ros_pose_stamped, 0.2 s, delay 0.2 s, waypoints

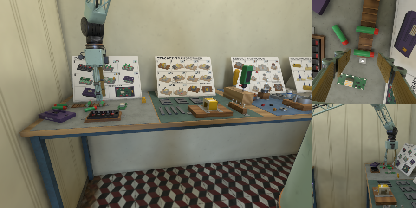R 781 551 65, -1 -1 -100, 100 -1 -1, 77. Base. Camera -56 375 294, 93 -16 -33, -16 -99 1
pose: {position: {x: 0.7814, y: 0.5507, z: 0.0649}, orientation: {x: -0.709, y: -0.705, z: 0.004, w: 0.000}}
gripper: {position: 0.0774}
base: {forward: 0.0000, left: 0.0000, turn_left: 0.000}

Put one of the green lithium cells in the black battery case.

pose: {position: {x: 0.7814, y: 0.5506, z: 0.0572}, orientation: {x: -0.706, y: -0.708, z: -0.001, w: -0.001}}
base: {forward: -0.0006, left: -0.0003, turn_left: 0.000}
